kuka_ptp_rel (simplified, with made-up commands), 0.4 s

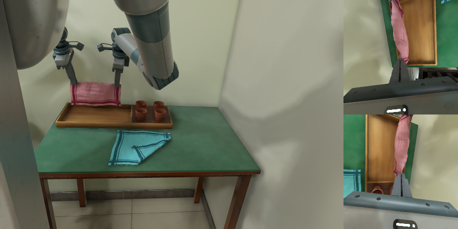R joints 38 19 -29 77 29 -83 119, 754 -230 180, 34 8 -94, 93 -12 33, 2. L joints 57 3 -65 56 -138 69 -48, 776 -27 180, 32 -14 -94, -94 8 -33, 2. Torso joints 945. Base. Camera -385 -221 591, 86 -23 -45, -21 -97 9

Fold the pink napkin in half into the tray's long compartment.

R: PTP_REL {A1 3.30, A2 -1.80, A3 0.51, A4 -8.51, A5 -1.13, A6 6.39, A7 -3.70}
R: GRIP(1.6)
L: PTP_REL {A1 3.15, A2 -6.00, A3 0.23, A4 -15.15, A5 1.05, A6 -8.22, A7 -5.49}
